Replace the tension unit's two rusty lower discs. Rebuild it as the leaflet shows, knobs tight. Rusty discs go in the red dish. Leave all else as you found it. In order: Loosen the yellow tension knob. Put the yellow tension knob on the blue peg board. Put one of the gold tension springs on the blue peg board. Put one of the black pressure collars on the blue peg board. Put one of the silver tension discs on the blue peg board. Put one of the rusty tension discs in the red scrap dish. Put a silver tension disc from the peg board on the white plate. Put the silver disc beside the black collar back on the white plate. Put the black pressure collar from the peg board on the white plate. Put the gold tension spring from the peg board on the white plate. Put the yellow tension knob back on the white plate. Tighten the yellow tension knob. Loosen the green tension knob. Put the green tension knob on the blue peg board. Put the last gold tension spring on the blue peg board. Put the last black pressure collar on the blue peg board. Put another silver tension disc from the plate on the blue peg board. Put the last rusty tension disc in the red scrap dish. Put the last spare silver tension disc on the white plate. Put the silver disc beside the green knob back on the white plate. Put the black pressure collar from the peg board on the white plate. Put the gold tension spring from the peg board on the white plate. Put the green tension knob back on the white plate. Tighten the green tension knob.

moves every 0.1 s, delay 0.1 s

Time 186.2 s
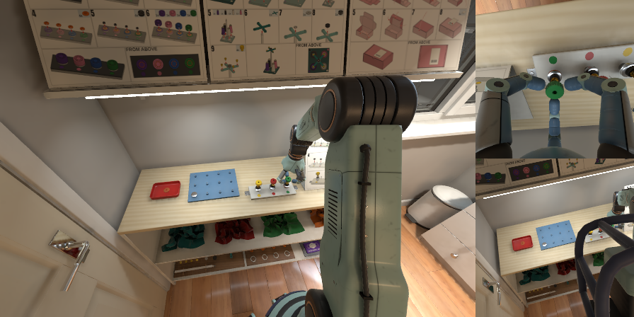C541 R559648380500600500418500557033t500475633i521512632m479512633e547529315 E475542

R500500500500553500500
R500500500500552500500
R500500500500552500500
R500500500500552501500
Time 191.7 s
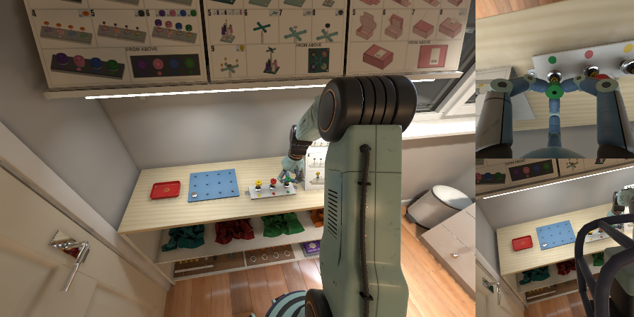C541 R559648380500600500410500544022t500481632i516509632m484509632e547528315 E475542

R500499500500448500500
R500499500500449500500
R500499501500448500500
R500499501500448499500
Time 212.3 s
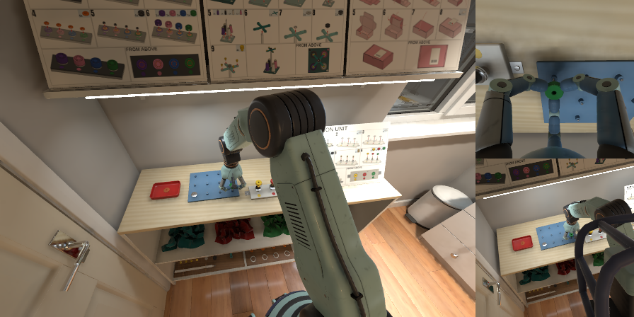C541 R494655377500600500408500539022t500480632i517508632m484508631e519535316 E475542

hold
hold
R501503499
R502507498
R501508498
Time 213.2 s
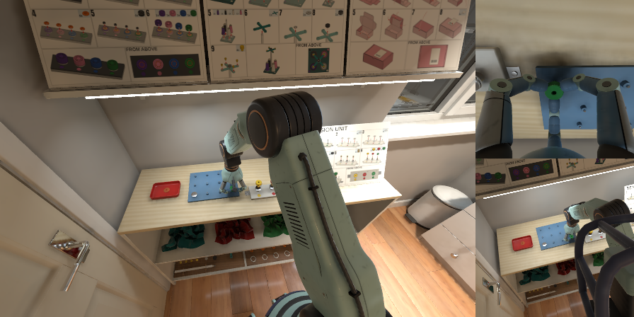C541 R494659376500600500408500539022t500480632i517508632m484508631e518536318 E475542

R500501500
hold
hold
Ri497498498m502498499
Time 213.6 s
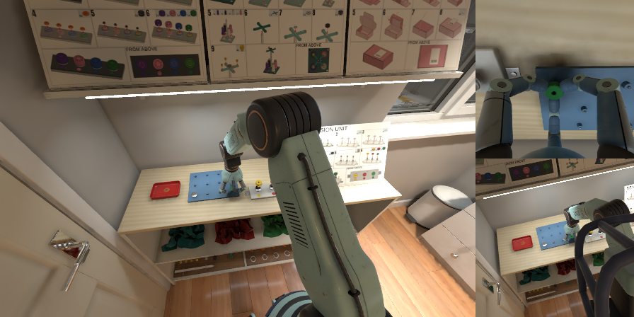C541 R494659376500600500408500539022t500480632i516508631m483509632e518536318 E475542

Rt500501500i499499500m501499500
Rt500499500i501501500m499501500
Rt500497500i503502500m497502500
Rt500495500i504502500m496503500
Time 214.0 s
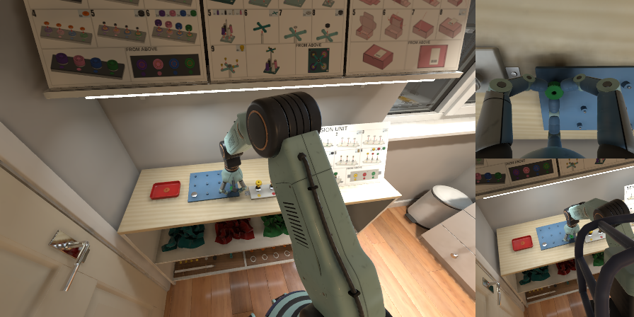C541 R494659376500600500408500539026t500479632i518509632m482510632e518536318 E475542

hold
Ri503502500m497502500
Rt500499500i502502500
Rm499501500
hold
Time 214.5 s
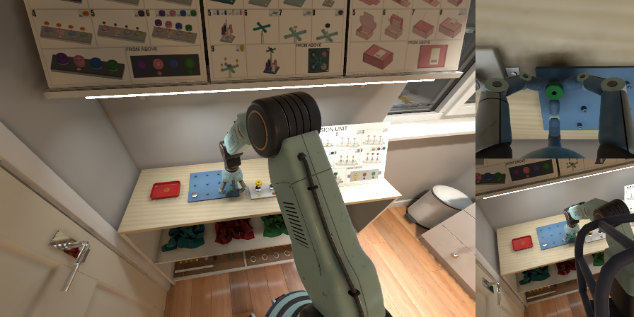C541 R494659376500600500408500539034t500475632i522512632m478512632e518536318 E475542

R500499500
R500494500
R500487500
R501478500
R504472500
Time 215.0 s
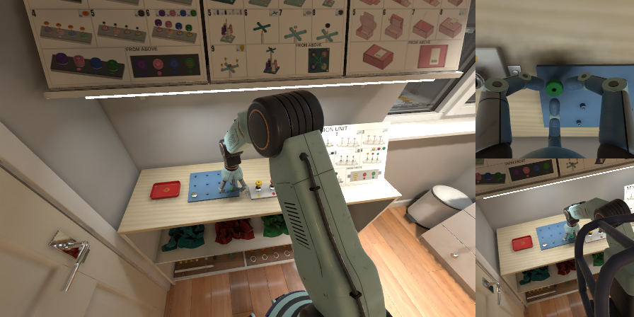C541 R494656376500600500408500539035t500474632i522512632m478512632e519535317 E475542

R511468501
R519469502
R531476503
R542485503
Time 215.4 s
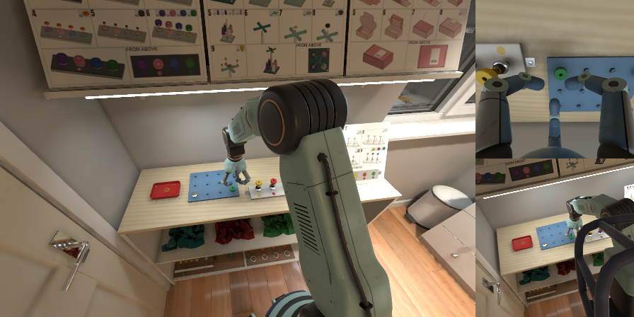C541 R499643377500600500408500539035t500474632i522512632m478512632e523529311 E475542

R550493504
R553498505
R554500505
R555500504
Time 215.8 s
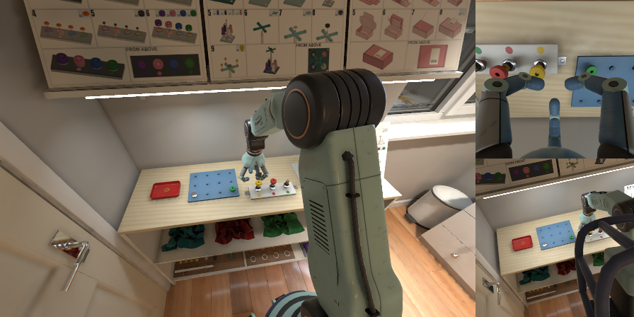C541 R519639378499600500408500539035t500474632i522512632m478512632e532525309 E475542

R553500504
R554500504
R549501504
R542503504
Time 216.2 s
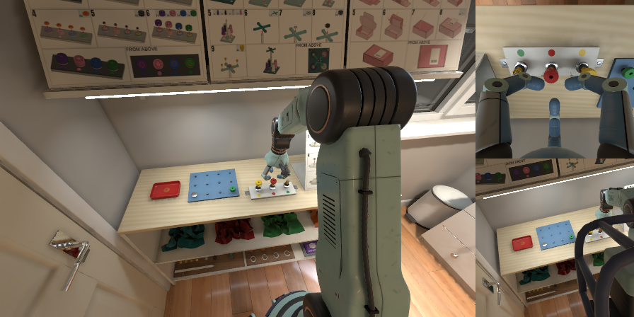C541 R545639380499600500408499539035t500474632i522512632m478512632e543525310 E475542

R533511503
R524519502
R512525501
R504527501
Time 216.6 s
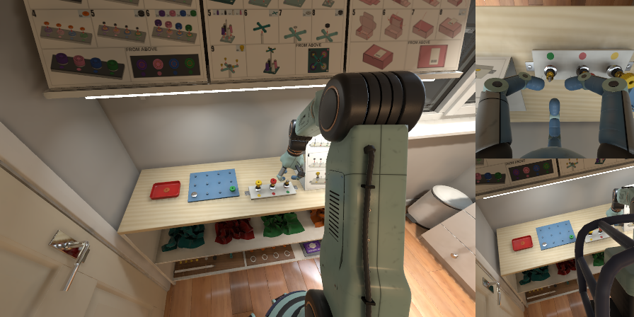C541 R557644380499600500408500539035t500474632i522512632m478512632e547527313 E475542

R500520500
R499512500
R499506500
hold
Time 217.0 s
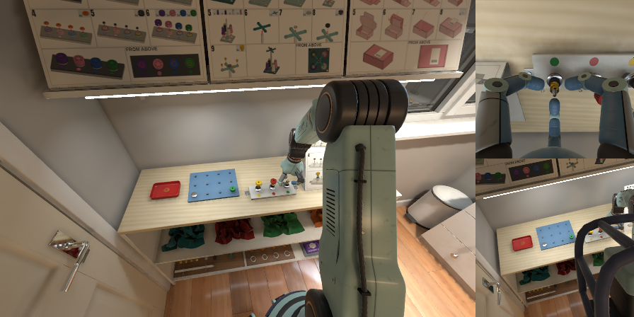C541 R559652381500600500408500539035t500474632i522512632m478512632e548531318 E475542

hold
hold
R500499499
hold
R500499499
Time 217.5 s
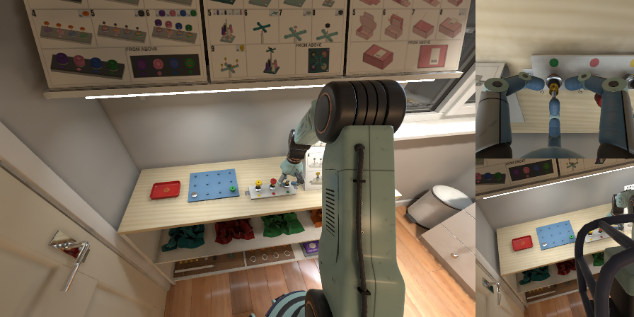C541 R558653380500600500408500539035t500474632i522512632m478512632e548531318 E475542

hold
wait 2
Rt500505500i496498500m504498500
hold
Rt500505500m504498500
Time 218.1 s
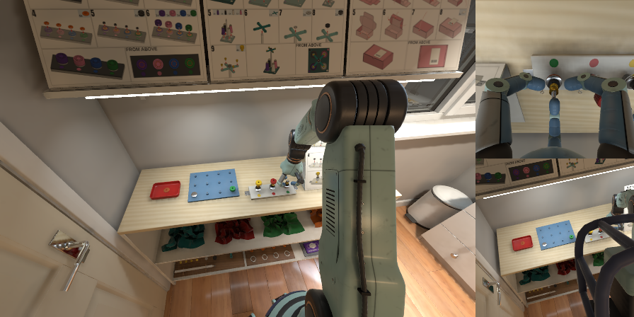C541 R558653380500600500408500539031t500477632i521511632m479512632e548531317 E475542

Rt500503500i496498500m504498500
Rt500503500m504498500
Rt500503500i496498500m504498500
Rt500503500i496498500m504498500
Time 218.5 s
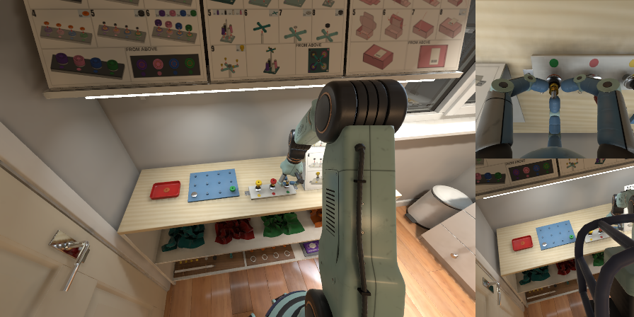C541 R558653380500600500408500539021t500481632i517509632m484509633e548531317 E475542

Rt500504500i496498500m504498500
Rt500504500i496498500m504497500
Rt500504500i496498500m504497500
Rt500504500i496498500m504497500
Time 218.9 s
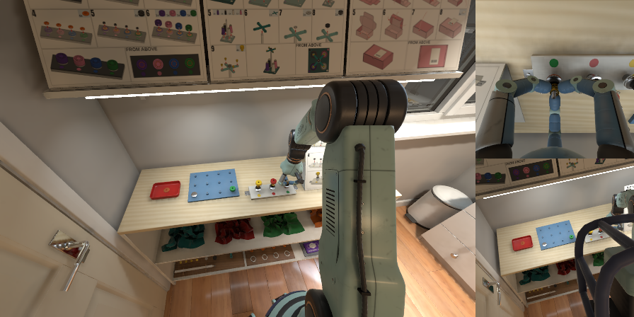C541 R558653380500600500408500539012t500486632i512507632m488507633e548531317 E475542

Rt500500499i499499499m502499498
Rt500502498i497498497m504498496
Rt500502497i496498496
R500498500i496498497
R500492500m503498498
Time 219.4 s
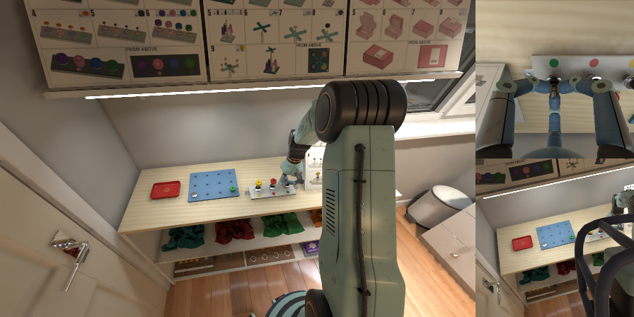C541 R558653380500600500408500539010t500486632i511506632m490506632e547530317 E475542

R500487500i497498498
R500483500
R500481500
R499479500
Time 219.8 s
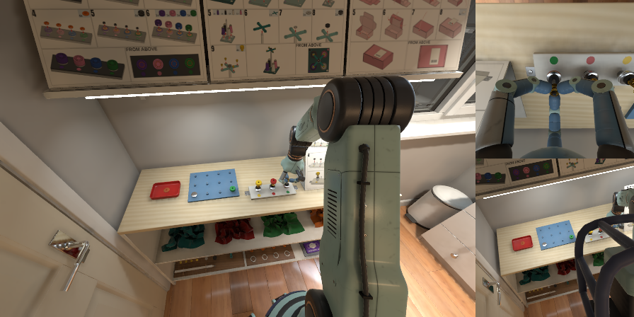C541 R558646380500600500408500539010t500486632i511506632m489506632e547527314 E475542

R493482501
R484486502
R473492504
R462496506500499500500
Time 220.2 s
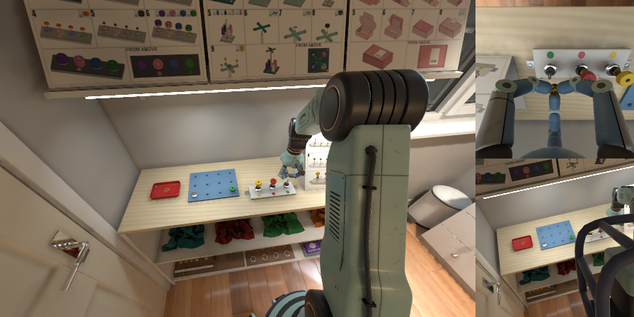C541 R554639381500600500408500539010t500486632i511506632m489506632e544525311 E475542

R455500507
R450500507
R449500507
R449500508
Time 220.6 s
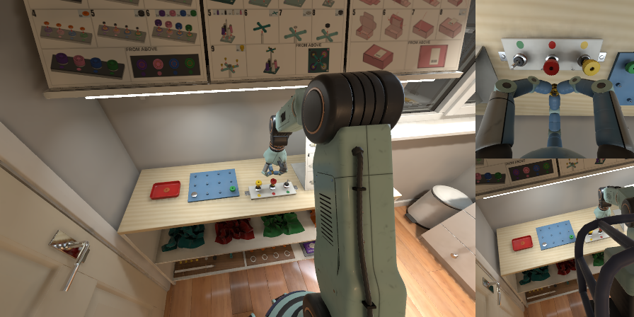C541 R536639384501600500408501538010t500486632i511506632m489506632e538527312 E475542

R448500508
R447500508
R450502507
R450503507
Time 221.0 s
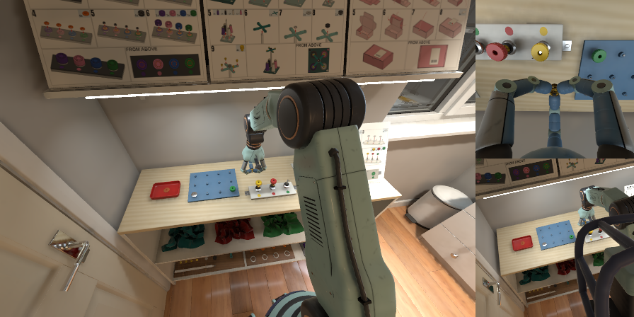C541 R514639388501600500408501538010t500486632i511506632m489506632e529530315 E475542

R456510506
R465521505
R476528504
R488528502
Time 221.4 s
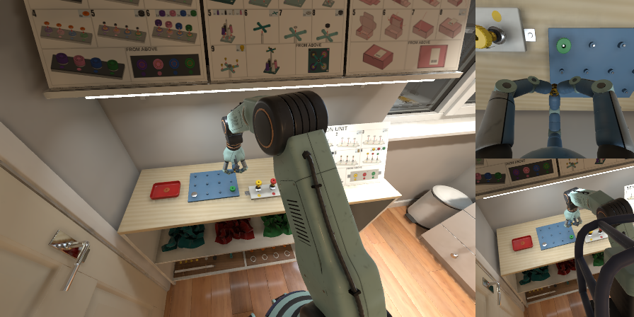C541 R495644390501600500408501538010t500486632i511506632m489506632e520537320 E475542

R496523501
R500515500
R501508500
R500503500
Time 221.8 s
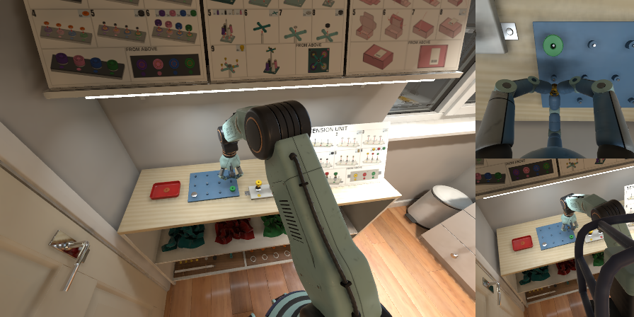C541 R492654391500600500408500538010t500486632i511506632m489506632e517543324 E475542

R500501500
hold
hold
R500502500
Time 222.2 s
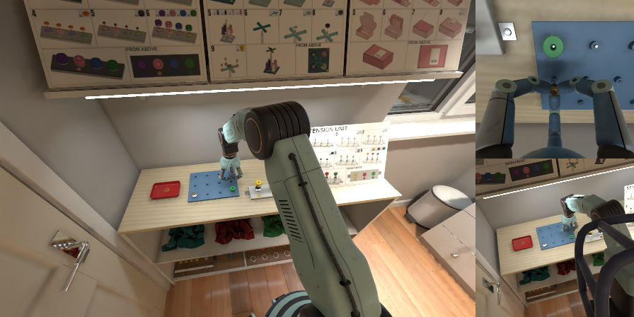C541 R492655391500600500408500538010t500486632i511506632m489506632e517543324 E475542

R500505501
R501507501
R501507501
R500506500
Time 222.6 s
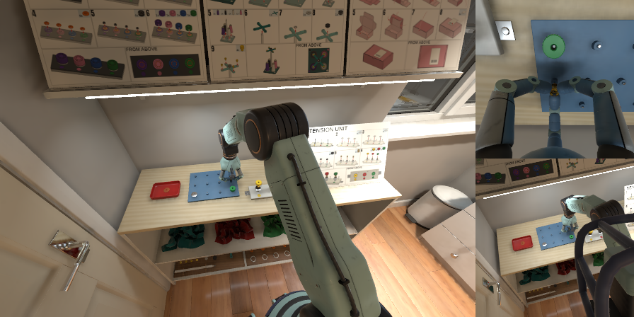C541 R492657391500600500408500538010t500486632i511506632m489506632e517544324 E475542

R500505500
R500504500
R500503500
R500502500t500502499i497497497
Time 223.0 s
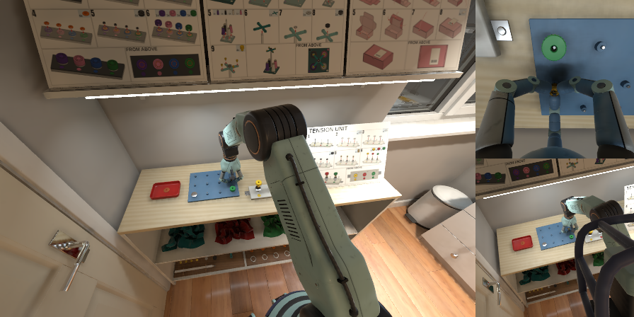C541 R492659391500600500408500538010t500486632i511506632m489506632e517545325 E475542

hold
hold
Ri498498499m502499499
Rt500501500i499499500m501499500
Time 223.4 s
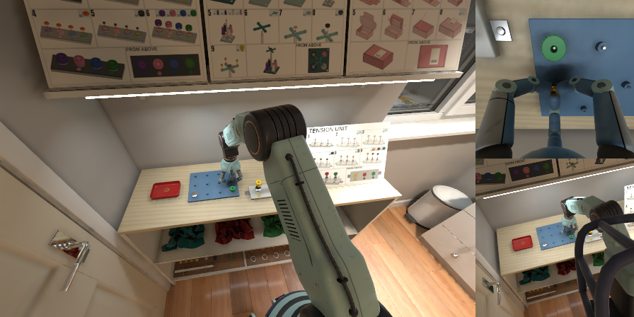C541 R492659391500600500408500538010t500486632i511506631m489506632e517545325 E475542

Rt500499500i501501500m499501500
Rt500497500i503502500m497502500
Rt500495500i504503500m495503500
Rt500491500i508505500m491505500
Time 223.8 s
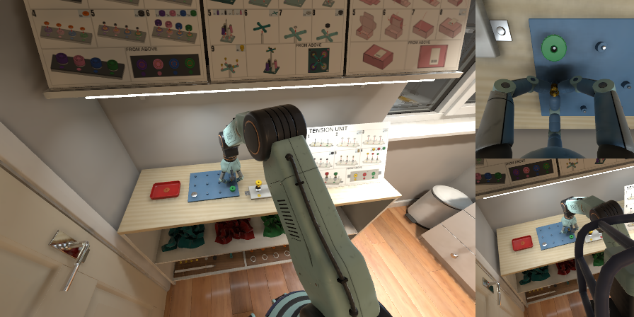C541 R492659391500600500408500538014t500484632i513507631m488507632e517545325 E475542

Rt500494501i506504501
hold
hold
hold
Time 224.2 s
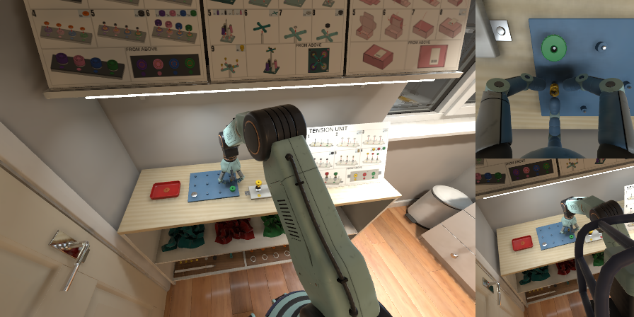C541 R492659391500600500408500538030t500477633i520511632m480512632e517545325 E475542

R500499500
R500494500
R500488500
R501479500
R503473499
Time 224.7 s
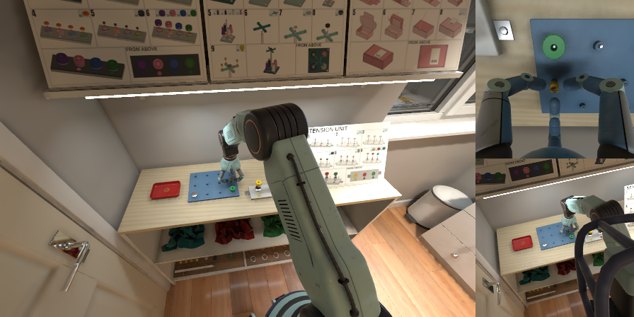C541 R492657391500600500408500538030t500477633i520511632m479512632e517544324 E475542

R509469498
R516469498
R528475496
R539483494
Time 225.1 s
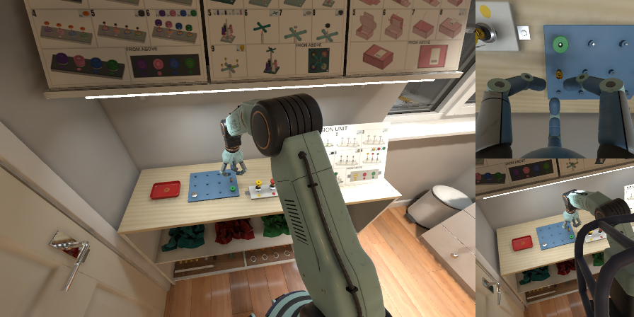C541 R496644391500600500408500538030t500477633i520511632m479512632e521537320 E475542

R547492493500500500500
R550497493
R552500493
R552500493
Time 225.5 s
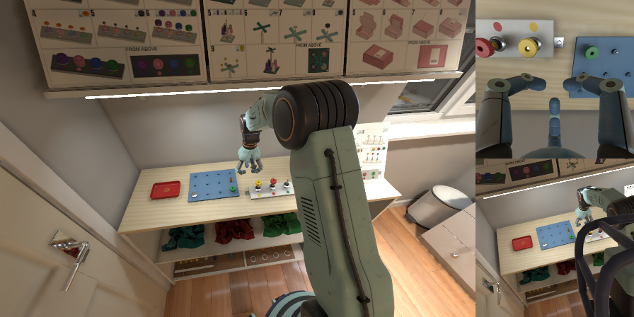C541 R515639388499600501408499538030t500477633i520511632m479512632e530530315 E475542

R552500492
R552500492
R551501492
R548501493
